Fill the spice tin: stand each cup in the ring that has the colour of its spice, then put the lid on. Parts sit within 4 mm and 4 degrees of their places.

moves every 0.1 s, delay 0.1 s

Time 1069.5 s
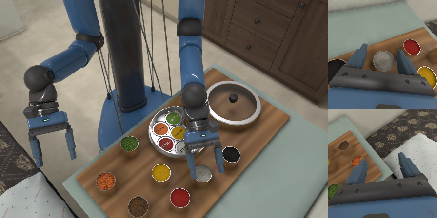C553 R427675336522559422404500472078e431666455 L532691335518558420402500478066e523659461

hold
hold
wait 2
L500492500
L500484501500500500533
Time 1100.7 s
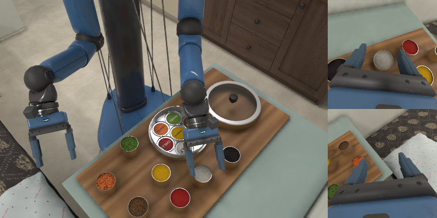C553 R427675336522559422404500472078e431666455 L532689336518557420403500478078e523659462

L501503498
L500502499
hold
hold
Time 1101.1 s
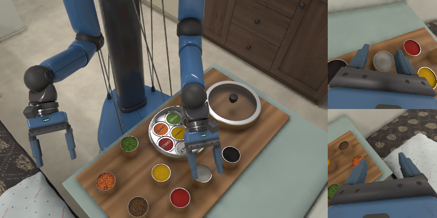C553 R427675336522559422404500472078e431666455 L532691334518557420403500478058e523659461

hold
hold
hold
L500492500
L500484501500500500533
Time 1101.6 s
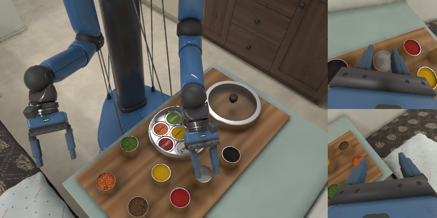C553 R427675336522559422404500472078e431666455 L532691334518557420403500478045e523659461

L499478504
L498478508
L498489508
L499501506
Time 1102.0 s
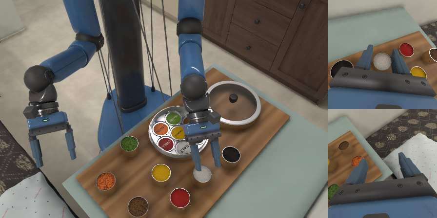C553 R427675336522559422404500472078e431666455 L531682337518557420403500478054e523659462

L500504503
hold
hold
hold
hold
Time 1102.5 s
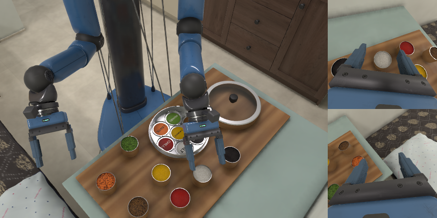C553 R427675336522559422404500472078e431666455 L531683338518557420403500478078e523660464

L501506498
L501513495
L501514494
L501512494
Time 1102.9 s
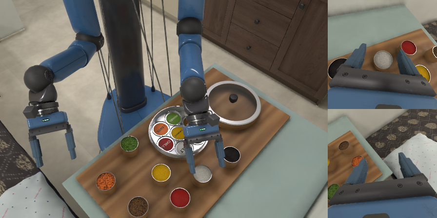C553 R427675336522559422404500472078e431666455 L532687336518558420403500478078e523660463

L501509496
L500506498500501500467
L500503499
L500501499
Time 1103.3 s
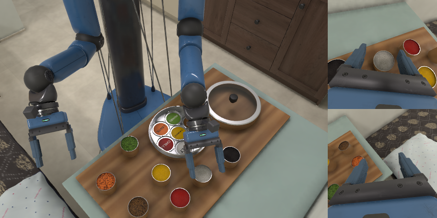C553 R427675336522559422404500472078e431666455 L532691335518558420402500478077e523659462

hold
L500500500
hold
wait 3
L500492500
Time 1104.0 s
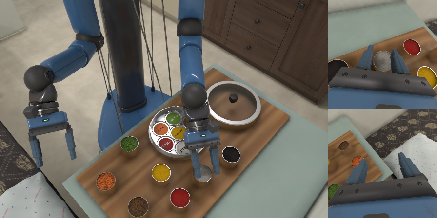C553 R427675336522559422404500472078e431666455 L532691335518558420402500478045e523659461

L500484501500500500533
L499479504
L498479508
L498489508
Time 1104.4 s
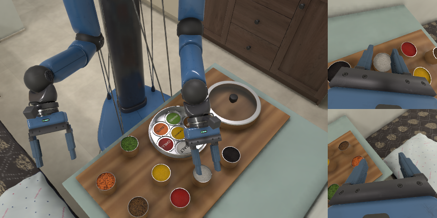C553 R427675336522559422404500472078e431666455 L532685335518558420402500478045e523659462

L499501506
L500504503
hold
hold
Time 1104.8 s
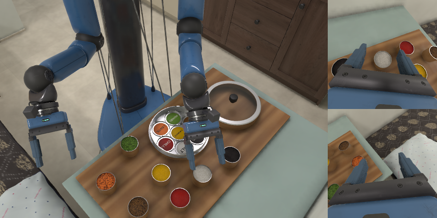C553 R427675336522559422404500472078e431666455 L531683338518558420402500478078e523660464

hold
hold
L500506498
L501513495
L501514493
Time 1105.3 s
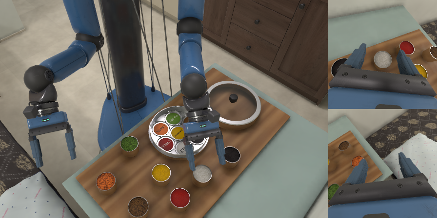C553 R427675336522559422404500472078e431666455 L531685338518558420402500478078e523660464

L501512494
L501509496
L501506497500500500467
L500503499
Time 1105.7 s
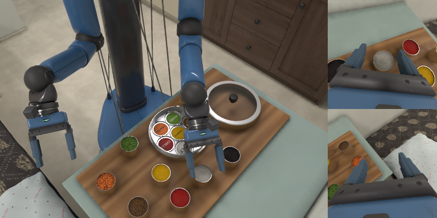C553 R427675336522559422404500472078e431666455 L532690335518558420402500478078e523659462

L500502500
hold
hold
hold
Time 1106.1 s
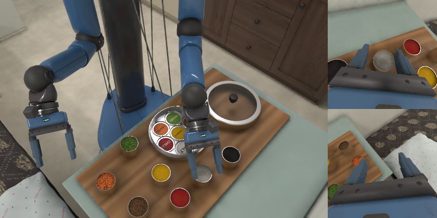C553 R427675336522559422404500472078e431666455 L532691335518558420402500478058e523659461

hold
hold
hold
L500492500
L500484501500500500533
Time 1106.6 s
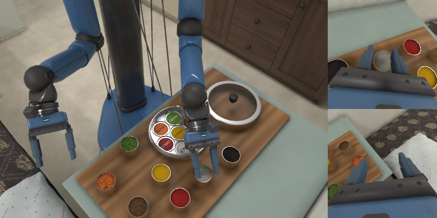C553 R427675336522559422404500472078e431666455 L532691335518558420402500478045e523659461

L499478504
L498478507
L498489508
L499501506
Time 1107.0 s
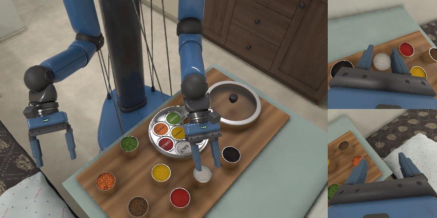C553 R427675336522559422404500472078e431666455 L531682337518558420402500478049e523659462

L500504503
L500502501
hold
hold
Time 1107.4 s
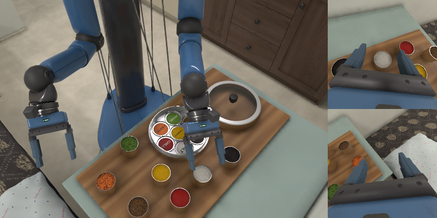C553 R427675336522559422404500472078e431666455 L531683338518558420402500478078e523660464

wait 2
L501506497
L501513494
L501514494
L501512495
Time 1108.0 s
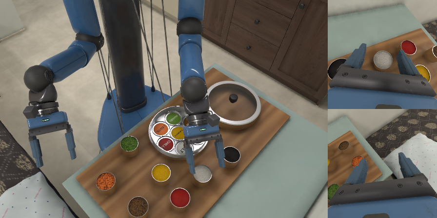C553 R427675336522559422404500472078e431666455 L531687336518558420402500478078e523659463

L501509496
L501506497500500500467
L500503498
L500502499
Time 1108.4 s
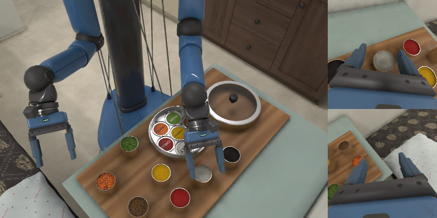C553 R427675336522559422404500472078e431666455 L532691335518558420402500478078e523659461

hold
hold
hold
hold
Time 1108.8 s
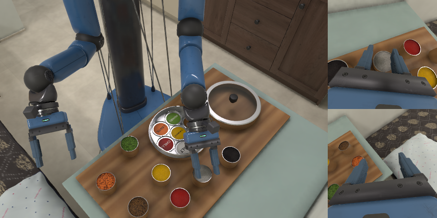C553 R427675336522559422404500472078e431666455 L532691334518558420402500478045e523659461

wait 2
L500492500
L500484501500500500533
L499478504
L498478508
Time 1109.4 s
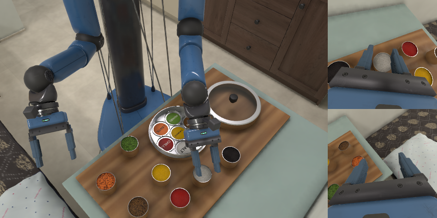C553 R427675336522559422404500472078e431666455 L532687335518558420402500478045e523659461

L498489508
L499501506
L500504503
L500502501
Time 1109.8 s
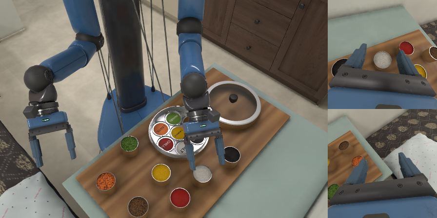C553 R427675336522559422404500472078e431666455 L531683338518558420402500478076e523660464

hold
hold
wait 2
L501506497
L501512495
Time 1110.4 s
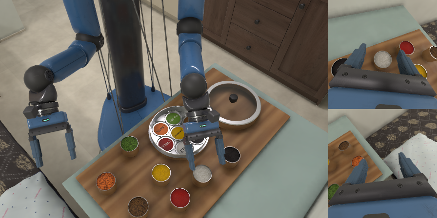C553 R427675336522559422404500472078e431666455 L531684338518558420402500478078e523660464

L501513494
L501512494
L501509496
L501506498500500500467
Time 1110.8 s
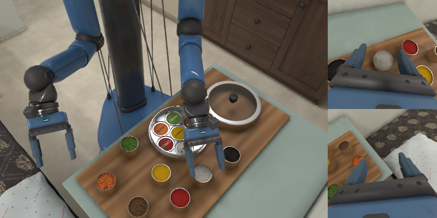C553 R427675336522559422404500472078e431666455 L532689335518558420402500478078e523659462

L500504499
L500502499
hold
hold
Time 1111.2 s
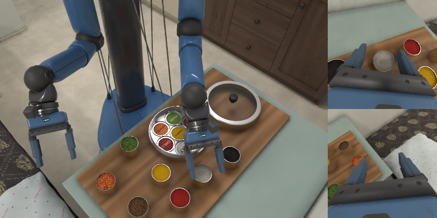C553 R427675336522559422404500472078e431666455 L532691335518558420402500478074e523659461

hold
hold
hold
hold
L500492500
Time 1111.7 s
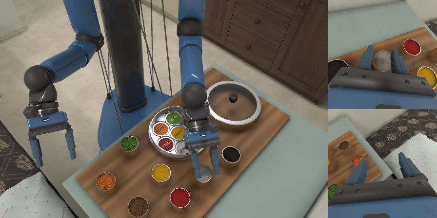C553 R427675336522559422404500472078e431666455 L532691335518558420402500478045e523659461

L500484501500500500533
L499478504
L498478508
L498489508
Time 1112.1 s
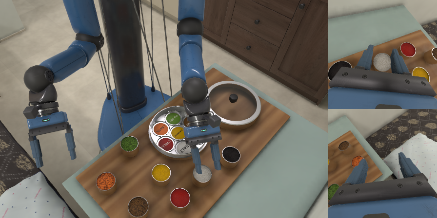C553 R427675336522559422404500472078e431666455 L532685335518558420402500478045e523659462

L499501506
L500505503
hold
hold
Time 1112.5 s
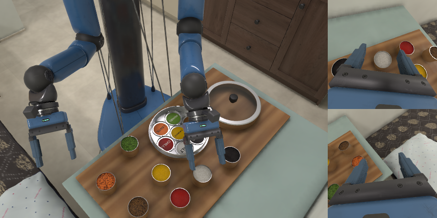C553 R427675336522559422404500472078e431666455 L531684338518558420402500478078e523660464

hold
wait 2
L500506497
L500512495
L501513494
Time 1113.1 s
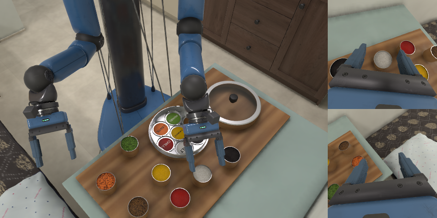C553 R427675336522559422404500472078e431666455 L531686337518558420402500478078e523660463

L501512494
L501509496
L501506498500500500467
L500504499
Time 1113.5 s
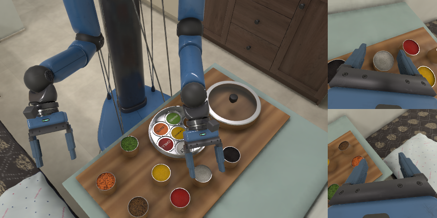C553 R427675336522559422404500472078e431666455 L532690335518558420402500478078e523659462

L500502499
hold
hold
hold
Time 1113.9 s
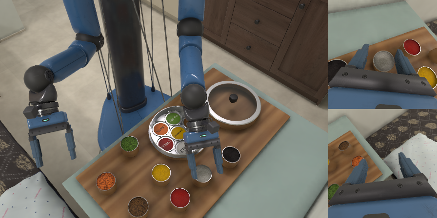C553 R427675336522559422404500472078e431666455 L532691334518558420402500478060e523659461

hold
hold
hold
L500492500
L500484501500500500533
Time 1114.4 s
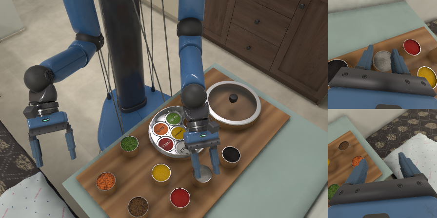C553 R427675336522559422404500472078e431666455 L532691334518558420402500478045e523659461

L499478504
L498478508
L498489508
L499501506
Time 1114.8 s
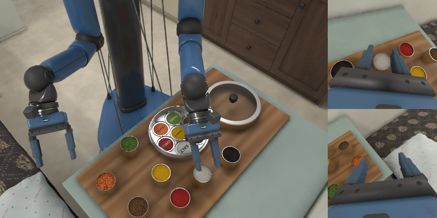C553 R427675336522559422404500472078e431666455 L531683336518558420402500478045e523659462

L500504503
hold
L500501500
hold
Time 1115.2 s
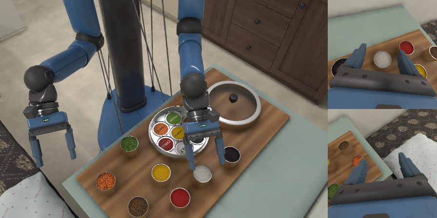C553 R427675336522559422404500472078e431666455 L531683338518558420402500478078e523660464

hold
hold
L501506498
L502512495
L502514493
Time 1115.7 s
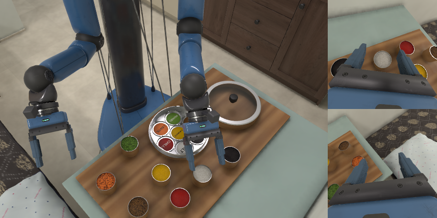C553 R427675336522559422404500472078e431666455 L531684338518558420402500478078e523660464

L501512494
L500509496
L500506498500500500467
L500503499
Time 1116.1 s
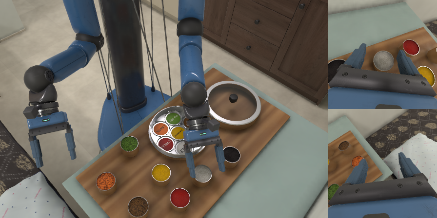C553 R427675336522559422404500472078e431666455 L532690335518558420402500478078e523659462

L500502499
hold
hold
hold
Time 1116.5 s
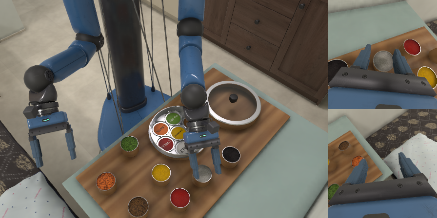C553 R427675336522559422404500472078e431666455 L532691334518558421402500478048e523659461

hold
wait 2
L500492501
L500484501500500500533
L499478504
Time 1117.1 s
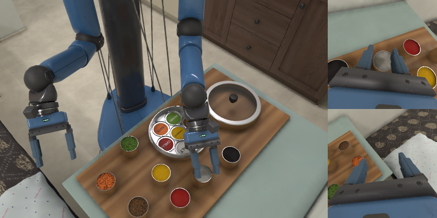C553 R427675336522559422404500472078e431666455 L532690335518558421402500478045e523659461

L499478507
L499489508
L499501506
L499504503
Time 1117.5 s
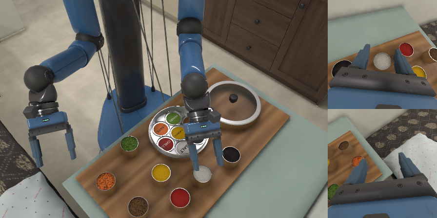C553 R427675336522559422404500472078e431666455 L531682337518558421402500478067e523659463

hold
hold
hold
L501506498
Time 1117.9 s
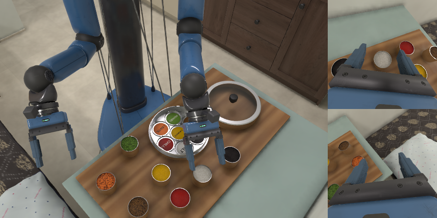C553 R427675336522559422404500472078e431666455 L531683338518558421402500478078e523660464

L501513495
L501514494
L501512495
L501509496
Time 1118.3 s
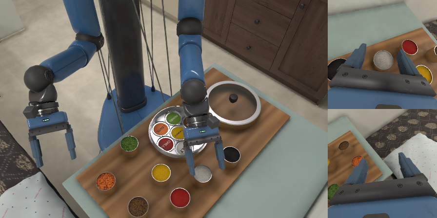C553 R427675336522559422404500472078e431666455 L532689336518558421402500478078e523659462

L501506497499500500467
L500503498
L500502500
hold
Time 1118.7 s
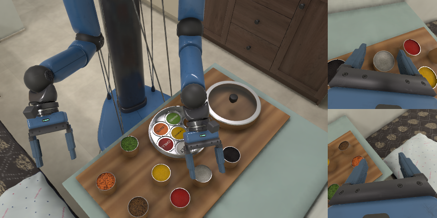C553 R427675336522559422404500472078e431666455 L532691335518557420402500478071e523659461

hold
hold
L500500500
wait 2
L500492500
